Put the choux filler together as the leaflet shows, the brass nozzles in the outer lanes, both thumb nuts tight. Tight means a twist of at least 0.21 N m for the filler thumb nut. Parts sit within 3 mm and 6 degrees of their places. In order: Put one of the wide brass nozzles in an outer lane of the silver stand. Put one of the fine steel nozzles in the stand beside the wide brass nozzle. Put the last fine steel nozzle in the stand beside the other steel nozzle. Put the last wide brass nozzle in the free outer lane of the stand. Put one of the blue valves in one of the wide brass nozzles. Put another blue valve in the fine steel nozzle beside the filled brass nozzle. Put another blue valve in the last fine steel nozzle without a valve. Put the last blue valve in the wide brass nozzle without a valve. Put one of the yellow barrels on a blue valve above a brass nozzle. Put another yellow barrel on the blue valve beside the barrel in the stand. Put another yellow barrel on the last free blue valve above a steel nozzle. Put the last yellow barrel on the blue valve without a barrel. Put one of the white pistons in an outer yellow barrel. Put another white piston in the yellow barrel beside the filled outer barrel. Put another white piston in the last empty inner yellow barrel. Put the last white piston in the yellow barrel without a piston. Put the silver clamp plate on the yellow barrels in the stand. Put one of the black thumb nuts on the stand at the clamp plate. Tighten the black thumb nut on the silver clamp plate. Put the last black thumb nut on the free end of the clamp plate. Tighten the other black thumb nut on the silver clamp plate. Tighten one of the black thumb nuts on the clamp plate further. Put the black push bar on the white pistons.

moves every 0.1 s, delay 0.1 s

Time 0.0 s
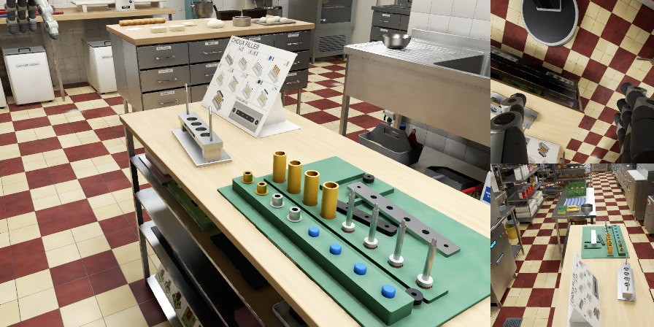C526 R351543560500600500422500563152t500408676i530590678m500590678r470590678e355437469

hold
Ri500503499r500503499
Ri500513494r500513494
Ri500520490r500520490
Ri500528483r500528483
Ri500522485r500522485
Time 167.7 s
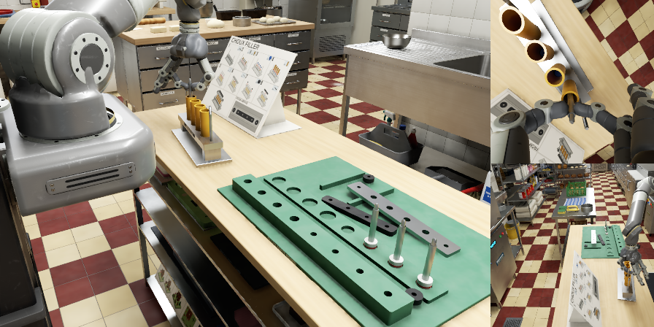C526 R455591574495600501403495522005t500483657i530600675m500512660r470603673e471490481

hold
hold
R500500500t500507497i500499500m500486492r500504498
Rt500502499m500495498r500501499
Rt500499500i500501500m500501500r500499500
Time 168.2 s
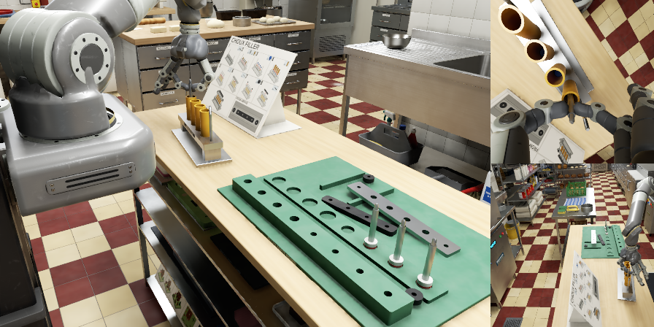C526 R455592574495600501403495522006t500483657i530599675m500512660r470603673e471490481

R500498499t500498500i500501500m500502500r500499501
R500493499t500497499m500503499r500496502
R500487500t500496499m500503499
R500479500t500490500i500512493m500511500r500511493
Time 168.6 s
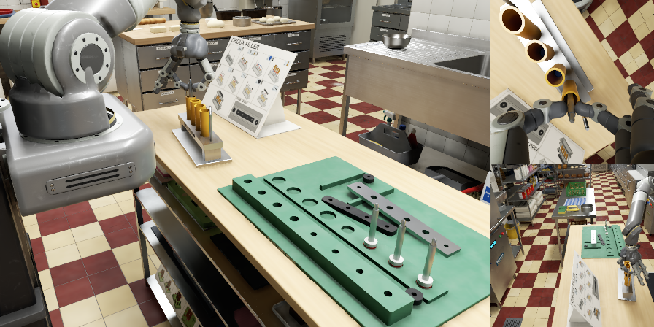C526 R455591574495600501403495522011t500481657i530600675m500514660r470603673e471489480

R500475499t500493501i500513491r500516489
R500478499t500496501i500512492m500507500r500518487
R502484497i500510492r500513489
R506487491499501500500i500513490r500510492
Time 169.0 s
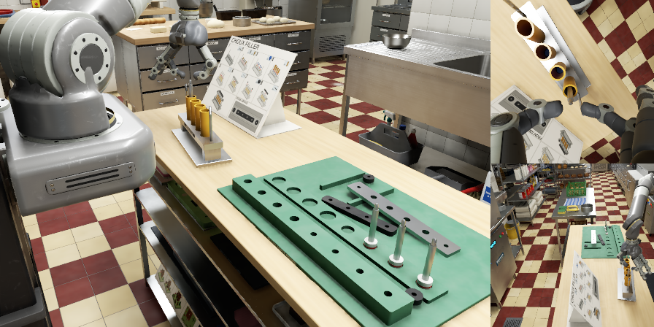C526 R455581574495600501403494522028t500473657i530611668m500524660r470614665e470485478

R512486483500503500500
R520486471500505500500
R527487462500507500500i500502498
R532490456499508500500
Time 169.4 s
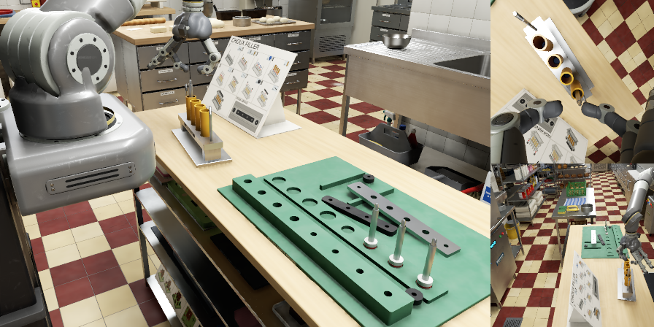C526 R461575566495600502404495526028t500473658i530624658m500524660r470625657e474476471

R535493451499510500500e519472460
R536495450499511500500i500503497
R536496449499512500500
R536498449499513500500
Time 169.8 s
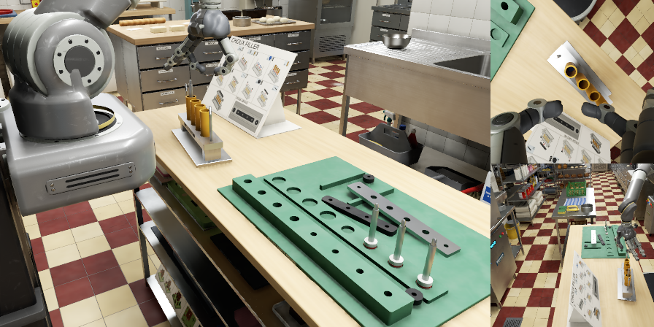C526 R476572545496600502409495540028t500473658i530622660m500524660r470624657e481463453

R536500450499513500500
R537501450499514500500
R537502450498514499500
R536503450498514499500
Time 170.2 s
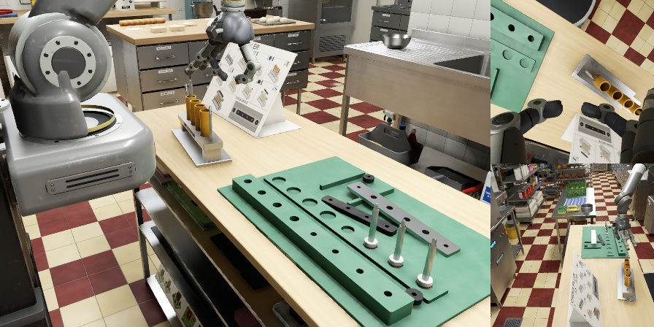C526 R492572523497600503419495558028t500473658i530622659m500524660r470624657e483453435

R536504450499514500500
R537504450499514500500
R537505450499515500500
R536506450499515500500
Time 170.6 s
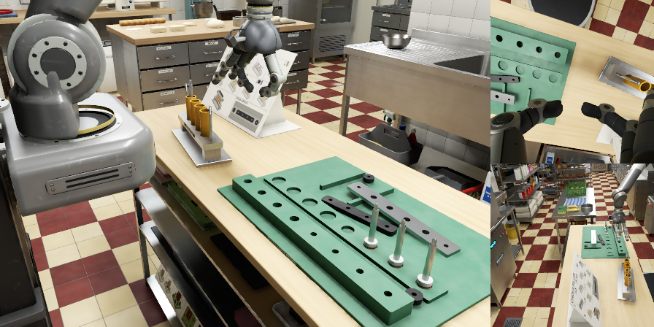C526 R509573500498600503434497575028t500473658i530622659m500524660r470624657e481447422

R535507450499514499500e503496478
R536508451499514499500e505498480
R536509451499514500500
R535510451499513500500
